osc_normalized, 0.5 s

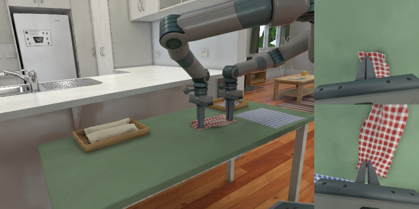R 496 66 14, -1 0 -100, 100 0 -1, 8. L 513 269 14, 0 0 -100, 100 0 0, 2. Base. Camera -260 1013 413, 82 -51 -25, -54 -84 -5

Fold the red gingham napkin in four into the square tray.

[0.045, -0.006, 0.124, 0.005, -0.011, 0.001, 0.89, 0.028, 0.007, 0.131, 0.000, 0.000, 0.000, 1.00, 0.000, 0.000, 0.000]
